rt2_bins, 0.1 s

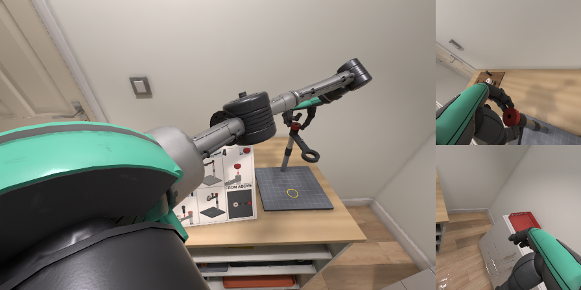R 386 -300 388, 0 0 -100, 100 0 0, 96, tips 15 -12 123, 21 106 124, 4 106 125, -13 107 122, -28 104 102. L 628 309 265, -1 0 -100, 18 -98 0, 31, tips 15 -24 125, 24 -70 126, 6 -70 126, -10 -40 66, -22 -39 59. Base. Head 52 36. Camera 78 68 593, 47 63 -61, 78 -62 -4

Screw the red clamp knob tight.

0 128 128 128 128 128 128 0 128 128 128 128 128 128 128 128 128 128 128 128 128 128 128 128 128 128 128 128 124 216 128 127 128 128 129 128 128 128 128 128 128 128 128 128 128 128 128 128 128 128
